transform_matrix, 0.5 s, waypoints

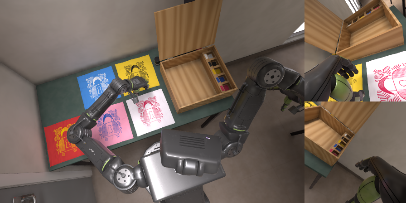R 157 -569 291, 0 0 -100, 100 0 0, 96, tips 15 -12 123, 21 106 124, 4 106 125, -13 107 122, -28 104 102. L 472 35 161, -1 -1 -100, -36 93 0, 42, tips 15 -18 124, 21 -75 125, 4 -75 125, -12 -76 122, -28 -78 109. Base. Camera 43 82 1194, 32 -8 -95, -32 -95 -3
right matrix: 0.000 1.000 -0.002 0.157 1.000 0.000 0.002 -0.569 0.002 -0.002 -1.000 0.291; gripper: 0.096; thumb: 0.015 -0.012 0.123; index: 0.021 0.106 0.124; middle: 0.004 0.106 0.125; ring: -0.013 0.107 0.122; little: -0.028 0.104 0.102
left matrix: -0.931 -0.365 -0.012 0.472 -0.365 0.931 -0.008 0.035 0.014 -0.004 -1.000 0.161; gripper: 0.042; thumb: 0.015 -0.018 0.124; index: 0.021 -0.075 0.125; middle: 0.004 -0.075 0.125; ring: -0.012 -0.076 0.122; little: -0.028 -0.078 0.109
base: 0.000 0.000 0.000

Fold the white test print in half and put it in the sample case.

right matrix: 0.025 0.999 0.025 0.161 1.000 -0.025 -0.007 -0.571 -0.006 0.025 -1.000 0.292
left matrix: -1.000 -0.019 -0.010 0.453 -0.019 1.000 -0.009 0.024 0.010 -0.009 -1.000 0.101; index: 0.021 -0.075 0.126; little: -0.028 -0.078 0.110
